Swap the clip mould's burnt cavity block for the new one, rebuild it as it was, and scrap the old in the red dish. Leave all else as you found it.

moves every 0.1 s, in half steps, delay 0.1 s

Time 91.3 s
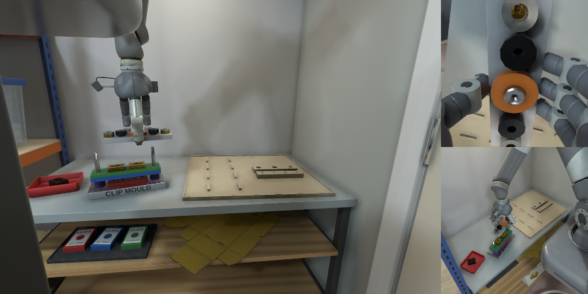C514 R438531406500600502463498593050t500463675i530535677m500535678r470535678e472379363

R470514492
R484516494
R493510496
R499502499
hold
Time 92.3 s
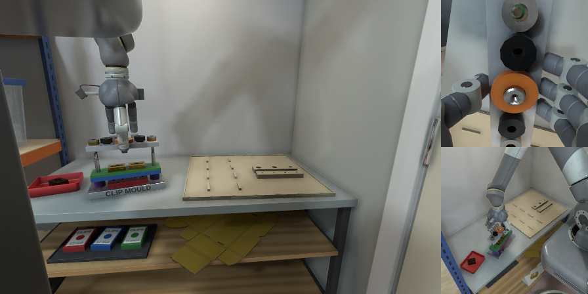C514 R430536404499600501462499592050t500463675i530535677m500535678r470535678e466382367

R500506500
R499506499
R499506499
R500506500
R500506500
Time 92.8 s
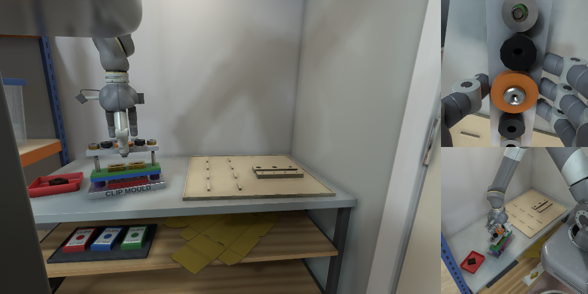C514 R429539404499600501462499592050t500463675i530535677m500535678r470535678e465384368

R501506499
R501506499
R500506500
R500506500
R500506500
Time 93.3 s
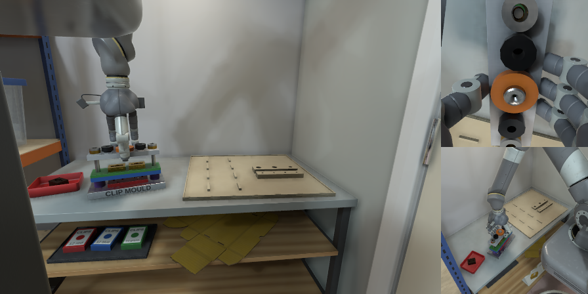C514 R430542404499600501462499592050t500463675i530535677m500535678r470535678e464386370

R500506500
R500506500
R500506500
R500506500
R499506499
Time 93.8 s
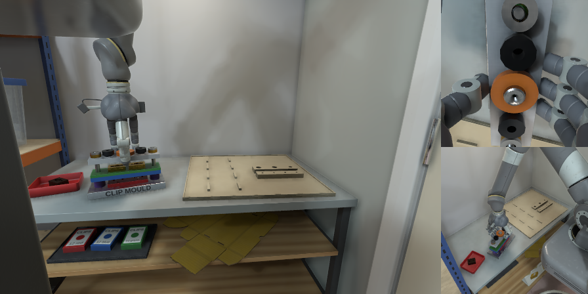C514 R430545404499600501462499592050t500463675i530535677m500535678r470535678e463388371

R499506499
R499506499
R499506499
R500506500
R500506500
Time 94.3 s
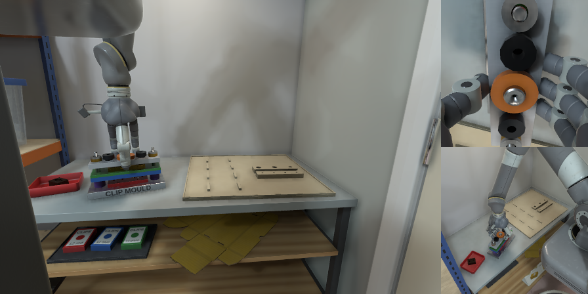C514 R430548404499600501462499592050t500463675i530535677m500535678r470535678e462390373

R499506499
R499504499
hold
hold
R500506500500500500500t500519495i500489499m500487498r500489498
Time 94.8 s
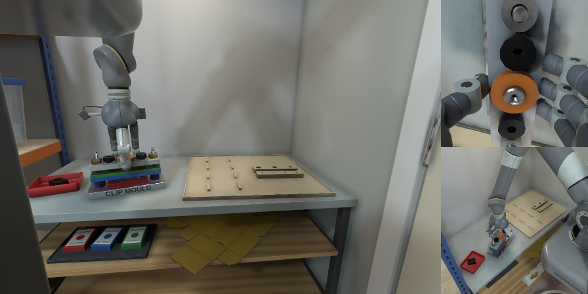C514 R430549404499600502462498592050t500463675i530535677m500535678r470535678e460391373

Rt500504503i500511504m500503503r500508503
Rt500478508i500555500m500523505r500548502
Rt500452503i500576488m500547502r500582484
R500504500t500448498i500566481m500549497r500568482
Ri500535483r500538483
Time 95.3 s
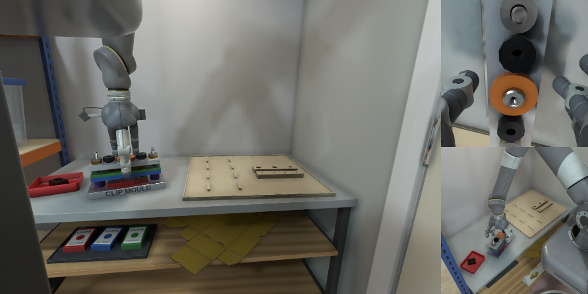C514 R430550404499600502462498592109t500435683i530594676m500567683r470594676e460392374

Rt500483495i500516489m500515496r500516489
Rt500491496i500511492r500510492
Ri500508494r500509493
R500496500t500505499i500506495m500491500
R500488500t500511499m500488500
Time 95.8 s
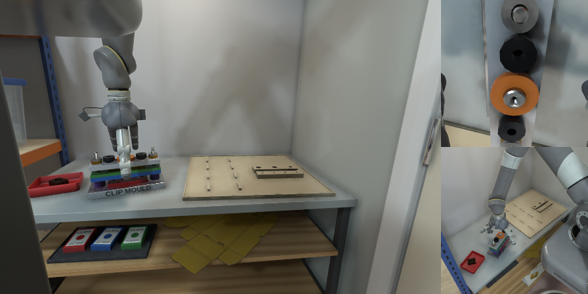C514 R430550404499600502462498592153t500408676i530622659m500590678r470624658e460392374

R499484499t500511500m500489500
R497482497t500509499m500490499
R494484498t500508500m500489500e507490493
R491486498t500507500m500489500e502492494
R490488496t500507500m500488500e497492495
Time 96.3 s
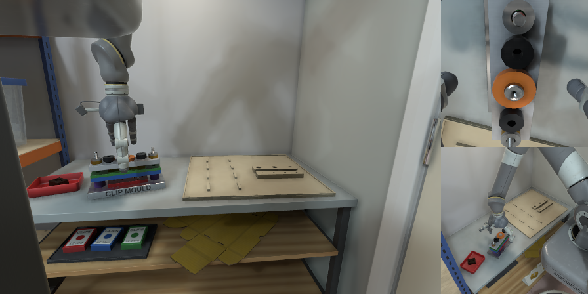C514 R429546404499600502462498592124t500423676i530624657m500571678r470625657e461389372

R486492495t500507500m500488500e493492496
R484496494501500501500t500507499m500488500e491496498
R484496494t500508499m500488500
R484498494t500508499m500488500
R484500494t500509500m500488500
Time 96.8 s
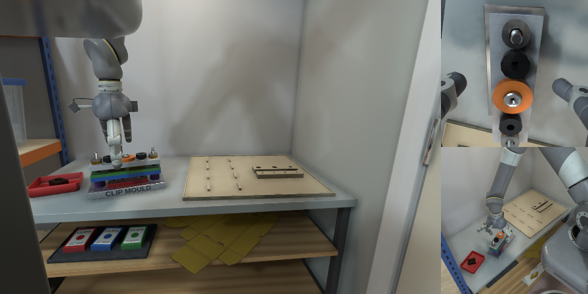C514 R425544402499600502462497592097t500434676i530624657m500553678r470625657e459387371

R484500494t500509500m500488500
R484500494t500510500m500495500
R484500494t500510500m500495500
R484500494t500510500m500496500
R488500495t500512500
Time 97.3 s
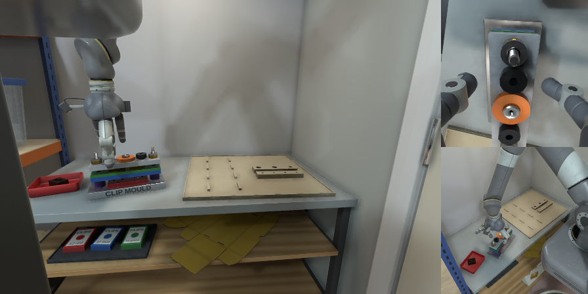C514 R420544401499600502462497592072t500446676i530624657m500541678r470625657e455387371

Rt500512500m500498500
Rt500506500i500498502m500489498r500498501
R500500500i500501500m500499500r500499500
Rt500505499i500500501m500494499
Rt500508500i500501499m500495501r500502499
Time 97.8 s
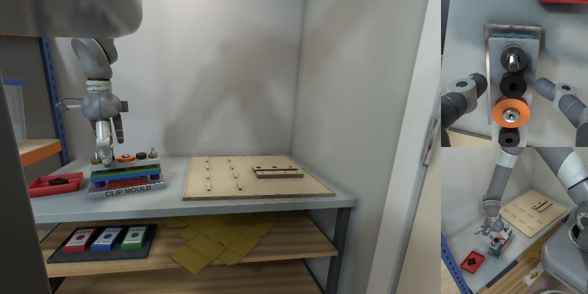C514 R419544400499600502462497592055t500457676i530624657m500534678r470623658e454387371

Rt500512500m500489500
Rt500512500m500489500
Rt500512500m500495500
Rt500500499m500499500
Rt500501499i500502498m500493498r500498502
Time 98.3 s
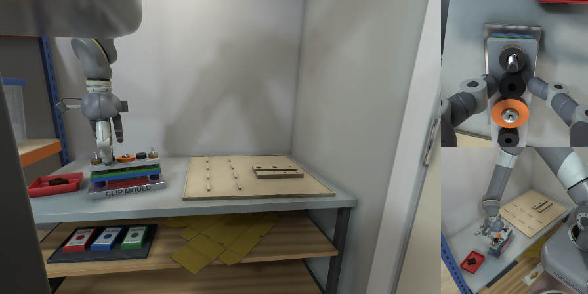C514 R419544400499600502462497592031t500471676i530621660m500525678r470625657e454387371

Ri500501499r500497503
Ri500501499
Rt500503500i500501499m500493498r500497502
Rt500505499m500494498r500498502
Rt500506499i500501499m500493498r500498501
Rt500506499m500491498r500496503
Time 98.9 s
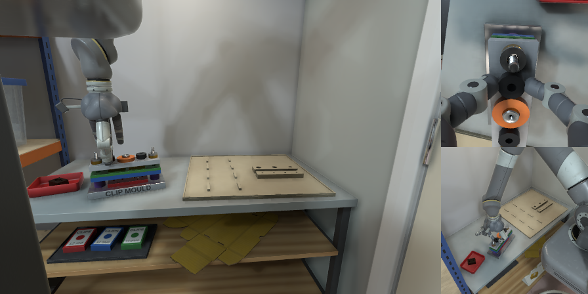C514 R419544400499600502462497592027t500471675i530618663m500521677r470621661e454387371

R500494500t500507499i500501499m500490497
R500484500t500507498m500488496r500495504
R500476500t500509498m500487496r500495503
R500470500500498500500t500510497i500502498m500485495r500496503
R500468500500480500500t500511497i500502498m500484494r500497502
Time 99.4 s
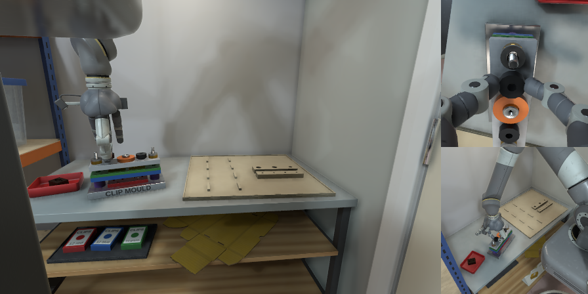C514 R419541400499600502462497592025t500472675i530615665m500520677r470615665e455385369

R497472497500450500500t500511497i500502498m500483494r500497502
R493480496500430500500t500512496i500503498m500482493r500497502
R485486492500424500500t500513496i500503498m500480492r500496502
R480494490500424500500t500514496m500479492r500496503e523510507
R478498491500424500500i500500499m500478491r500496503e520514510
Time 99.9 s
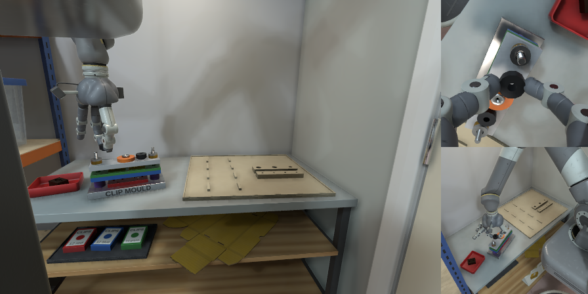C514 R417535399498600502423497564024t500472675i530614666m500520677r470610668e462382367

R481500491500428500500t500515495i500499501m500477491r500496503e513514509
R482500490500434500500t500516495i500498501m500476490r500495503e509514508
R485500492500450500500t500517494i500494504m500475489
R493500496500478500500i500496503m500474489r500496502
Rt500518494m500473488r500496502
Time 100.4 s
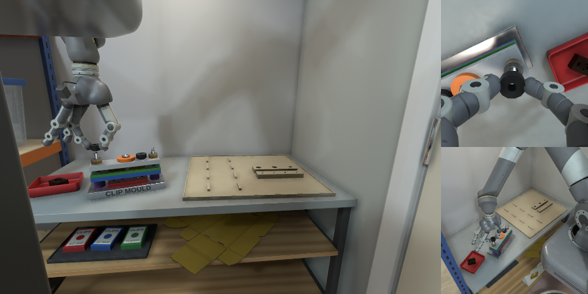C514 R412535397497600500400497505024t500473675i530609669m500520677r470604672e465385369

R500500500500500500500i500503498r500495502
Rt500517494m500474489r500495502
Ri500499500m500475489r500495502
R500502500t500516494i500499500
R499508499i500497502m500476490
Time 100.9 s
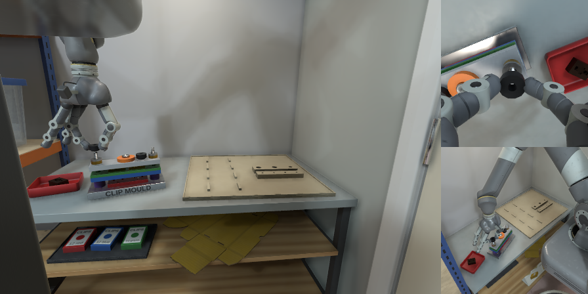C514 R411535397497600500400497503024t500473675i530608670m500520677r470597675e465386370

R499512499i500494503r500498501
R500514500
R500514500
R501514499i500496502m500475489
R500510500500522500500i500495502
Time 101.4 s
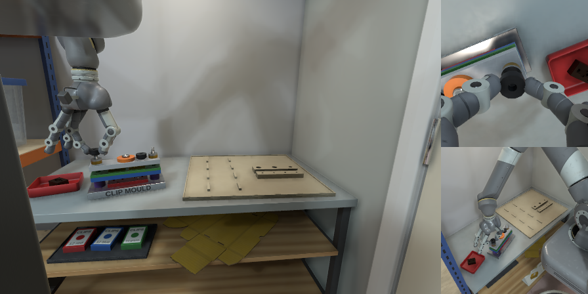C514 R411538397497600500400497503024t500473675i530601673m500520677r470595676e464388371

R501504501500560500500
R501500501500586500500i500496502
R500502500500594500500e470486492
R500502500500594500500
R501500499500596500500
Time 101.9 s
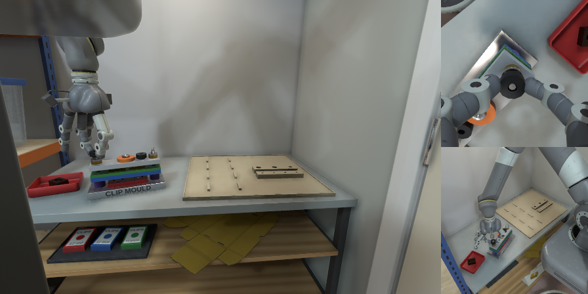C514 R411539397498600502418497557024t500473675i530596676m500520677r470595676e458386370

R501500499500598500500
R501502499500600500500t500517494i500499500m500474488
R501502499500600500500
R500500497500598500500e462492488
R500500497500582500500
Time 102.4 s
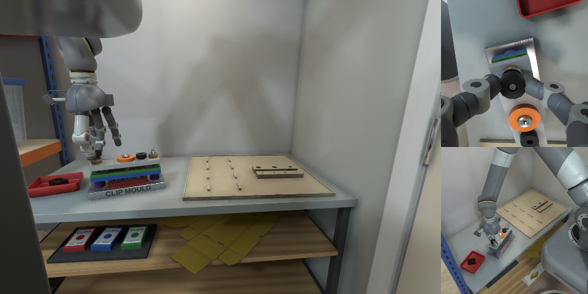C514 R412540397500600503499497600024t500473675i530594676m500520677r470594676e446382367

R500500497500544500500m500473488
hold
hold
R500502497t500515495m500476490
R500504497t500506498m500490496
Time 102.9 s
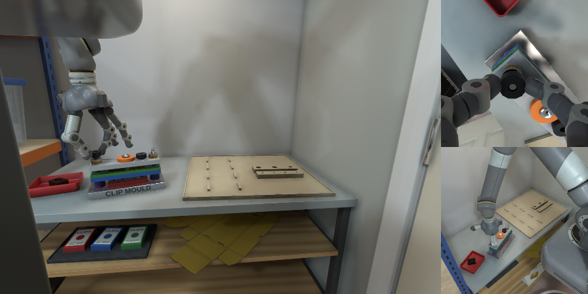C514 R412540397501600503537497593024t500473675i530594676m500520677r470594676e442381365

Rt500499500m500501500
Rt500498500m500502500
Rt500497500m500502500
R501502501t500496500m500503500
R508502509505500497500t500491500i500513494m500511500r500513494
R510500519512498495500t500494500i500520489r500520489
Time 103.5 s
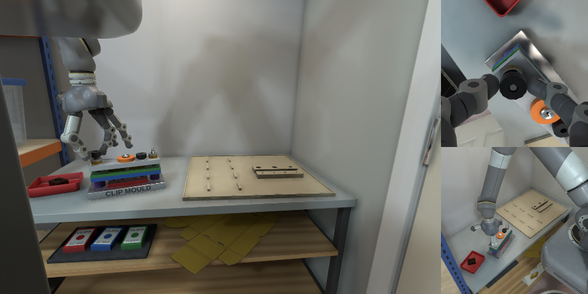C514 R412540397501600504537496593032t500470675i530595676m500525678r470595676e442381366

R486498533511494496500t500496500i500523486m500507500r500523486
R466498547504490498500t500499500i500517488
R474502560500486500500t500503500i500511491r500511491
R499502558500486500500t500504500i500506495r500507494
R526500537501486501500t500505500i500504496
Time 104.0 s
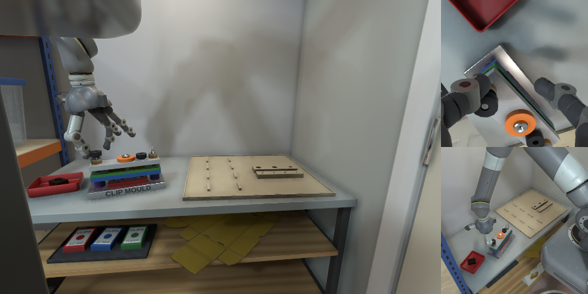C514 R408540409503600509529491595049t500461676i530621661m500533678r470621661e438384366

R543500511501486501500i500505496
R553500485500486500500
R553502461499486499500t500498501
R532504446500486500500t500494502i500501499
R502502443500486500500t500492502
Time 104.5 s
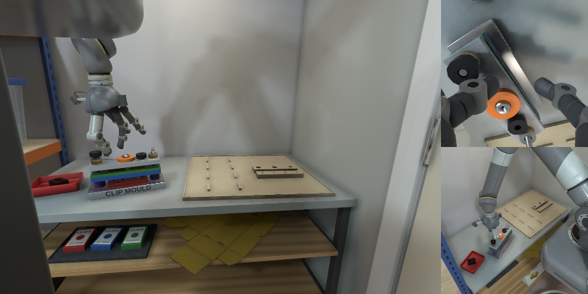C514 R420540408501600509517491598040t500470675i530625657m500533678r470625657e446383367

R468500458501486499500t500492501
R448500481501486499500e468500493
R438500507500486500500t500498500e485514508
R438500531500488500500
R455500548500488500500t500504499
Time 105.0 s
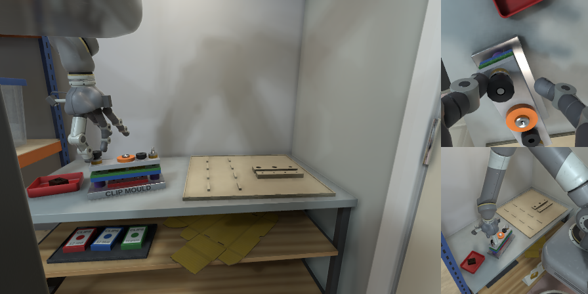C514 R409540401501600510504490599052t500458677i530625657m500533678r470625657e439381365

R481502552500486500500t500506499
R514500542499486501500t500505499
R540498527500488503500
R558500501500488500500
R561502476500486500500
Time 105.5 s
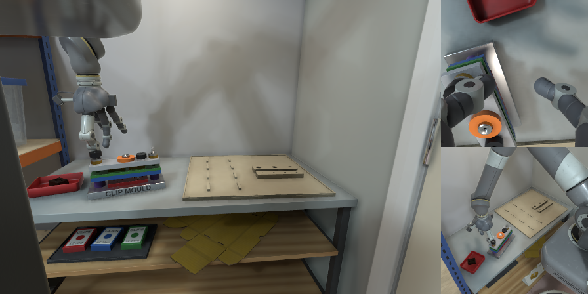C514 R409540412499600510492490599042t500468675i530625657m500533678r470625657e445386370

R547504456500486500500t500494502
R521504446500486500500t500492502
R484502451500486500500t500492502
R455500466500486500500
R440500487500488500500t500498500
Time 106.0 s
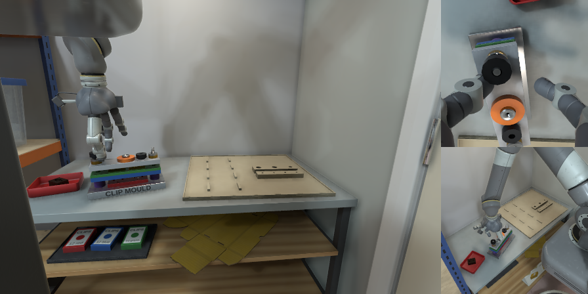C514 R415541401498600510479490597047t500463676i530625657m500533678r470625657e447382367

R430500510500488500500t500502500e478516507
R442500532500488500500e498524517
R466500545500488500500t500506499e514526520
R501500544500486500500t500506499
R529500536501486501500t500503499
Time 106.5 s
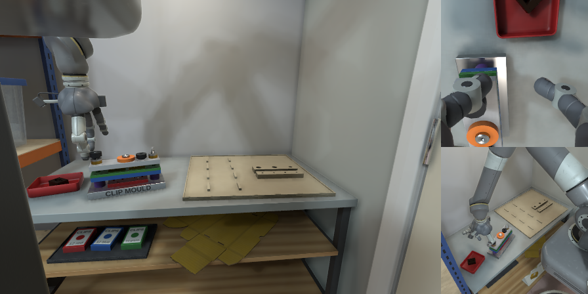C514 R402541407497600509467491594047t500463676i530625657m500533678r470625657e443386369

R552500519501488501500
R566500497500488500500
R559502472500486500500t500494501
R535502454500486500500t500492502
R498502448500486500500t500492502
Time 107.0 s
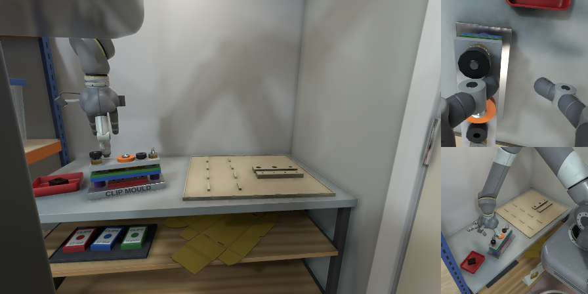C514 R414541407495600509455490589042t500468675i530625657m500533678r470625657e454386370

R469502457500486500500
R446502471500488500500t500498500
R431500487500488500500
R434500511500488500500t500505499
R452500533500488500500t500507499e508528521
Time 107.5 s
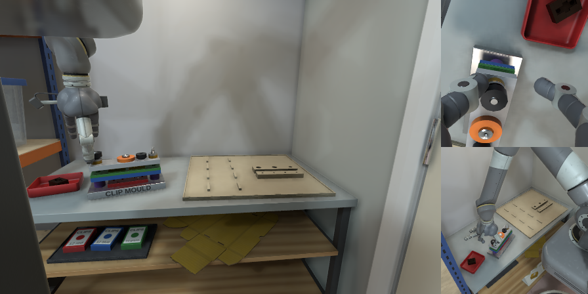C514 R403541399495600508444490582052t500458677i530625657m500533678r470625657e446384368

R487500545500486500500t500506499e531528522
R518500543499486501500t500503500e541522517
R546500533500488500500e547510510
R563502516500488500500t500498501
R563504492500486500500t500494501
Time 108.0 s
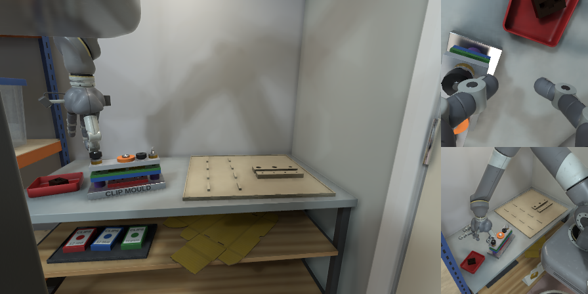C514 R404541409494600507434491575040t500470675i530625657m500533678r470625657e452390372

R548504467500486500500t500492501
R515500449500488500500t500492501
R491500447500488500500t500496501
R493500459494492495500t500499500
R503500473491498489500t500501500
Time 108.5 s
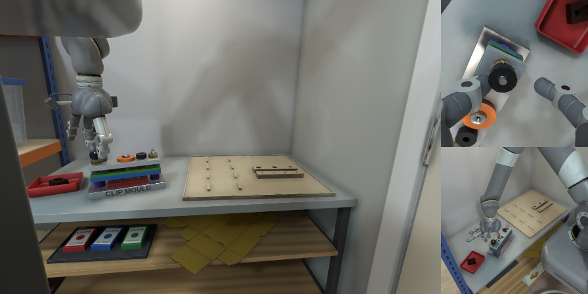C514 R411541399493600506425491566048t500462676i530625657m500533678r470625657e456386370

R505500488t500502500
R501500496497500497500
hold
hold
R494500510505502507500
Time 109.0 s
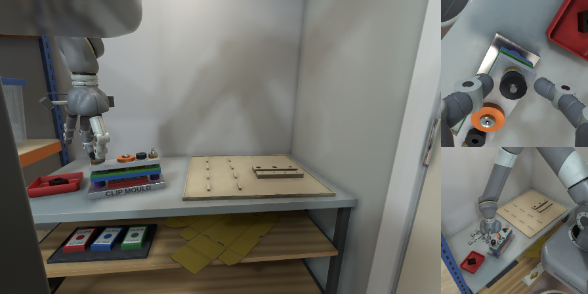C514 R412541397498600502425497566046t500464676i530625657m500533678r470625657e455386370

R483500517509500511500
R463500502506500508500
R444500488503500503500
R436502503t500506499
R446502527t500507499
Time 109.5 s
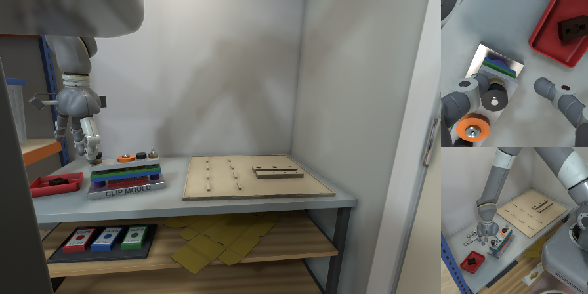C514 R403541397493600506425491566050t500460677i530625657m500533678r470624657e451385370

R482502545t500507498
R513500549t500503499
R541500541t500499500e549514511
R563500529
R568502501t500493502
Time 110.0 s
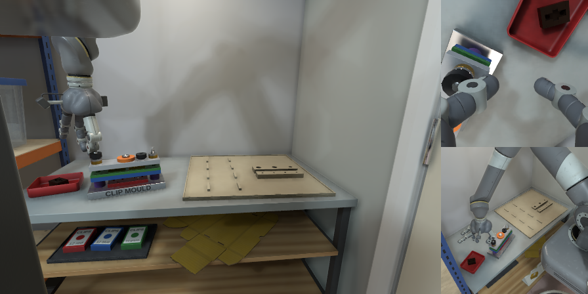C514 R402541408493600507425490566039t500471674i530625657m500533678r470625657e453391373

R558504471t500491502
R529502443496500496500t500491502
R503500433491500489500
R496500456t500499500
Rt500501500
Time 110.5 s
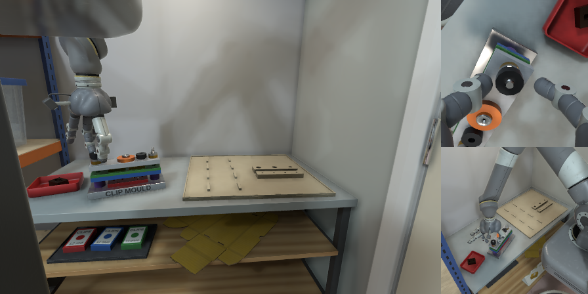C514 R412541397497600502425496566048t500462676i530625657m500533678r470624657e457387371

R501500499499500499500t500502499
R501500499
hold
Rt500501500
hold
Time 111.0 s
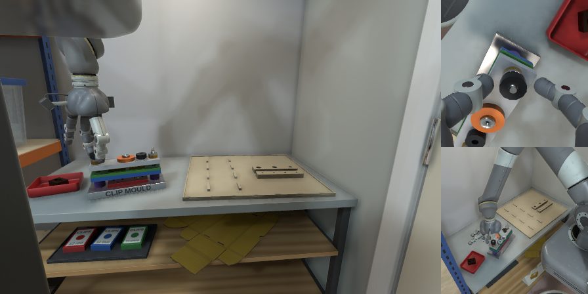C514 R412541397498600502425497566046t500464675i530625657m500533678r470624657e455386370

Rt500508500m500492500
Rt500511500m500489500
Rt500511500m500489500
Rt500503500i500499501m500495499
Rt500511496i500495504m500483494r500497503
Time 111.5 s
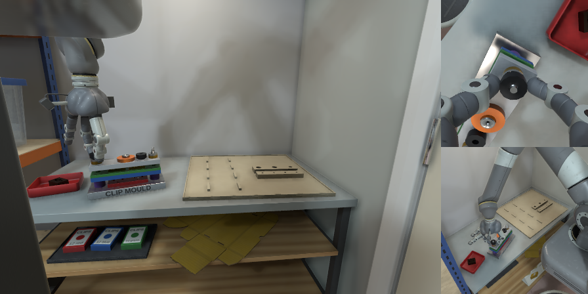C514 R412541397498600502425497566029t500472676i530625657m500524678r470624657e455386370

Rt500521491i500493506m500468485r500494505
Rt500527488i500493506m500461479r500492507
Ri500492506m500462480r500492506
Rt500528488i500492506m500460479r500492506
Ri500492506r500492506
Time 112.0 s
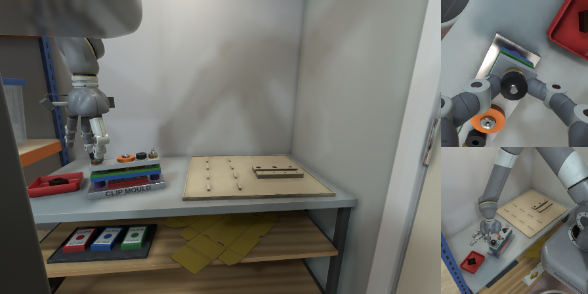C514 R412542397498600502425497566025t500474675i530615665m500522677r470616665e455387371

R499498501500518500500i500492505r500492505
R500500500500552500500i500492505r500492505
R500500500500574500500i500493504m500461480r500495503
R500498500500580500500i500493504r500494503
R500498500500576500500e473492492
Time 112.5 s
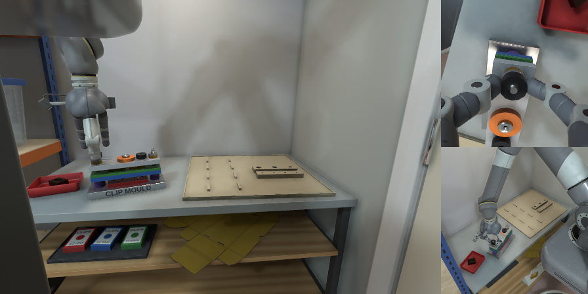C514 R412542397499600502459497591024t500474675i530604672m500522677r470605671e451385369

R500500500500568500500i500495503r500495503
R500500500500558500500i500496502r500495502
R500498500500548500500
R500498500500544500500
R500500500500544500500i500499500r500497501
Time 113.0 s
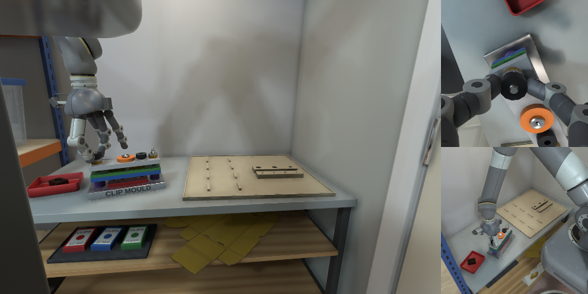C514 R412542397500600502516498599024t500475675i530598676m500522677r470597675e444383367

R500498500501534499500
Ri500498500
R500498500500502500500
hold
hold
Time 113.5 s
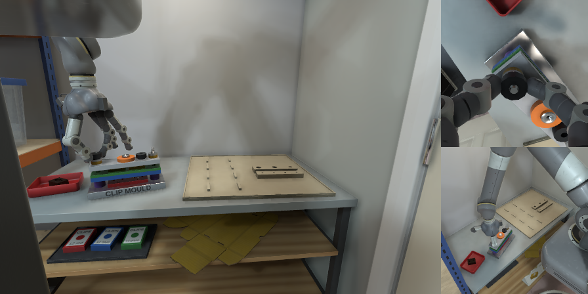C514 R412542397501600503535497594024t500475675i530595676m500522677r470595676e440383366

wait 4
Rt500514495m500479492
R500500500t500499500m500499500
Rt500498500m500501500
Rt500498500m500502500
Rt500497500m500503500
R500498500t500492500i500508496m500509500r500508496
R500482500500494500500t500489500i500516491m500511500r500516491
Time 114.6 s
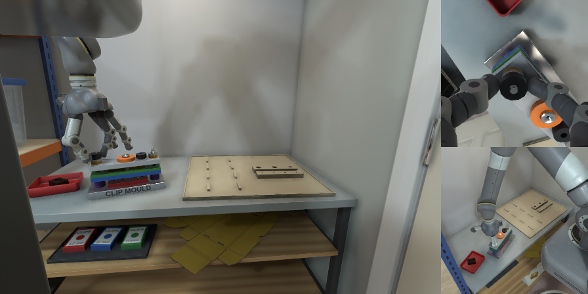C514 R412542397501600503535497594032t500471675i530595676m500525677r470595676e440383366

R503468500500486500500t500492500i500517491r500517491
R513466503500480500500i500519488m500505501r500516490
R525472508500474500500t500499501i500515489r500513491e549486496
R549484520500464500500i500511492r500511491e565496504
R571494531499454501500i500506495r500508493
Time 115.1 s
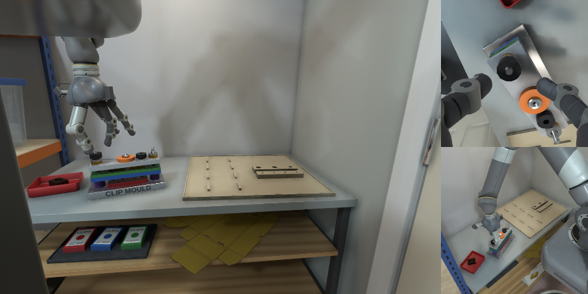C514 R416534398501600503516497599051t500462676i530620661m500536678r470618663e448378364

R586500536497448500500r500505496
R589502536500446500500i500501499
R576512529500452500500
R555522522500460500500
R529532512500476500500
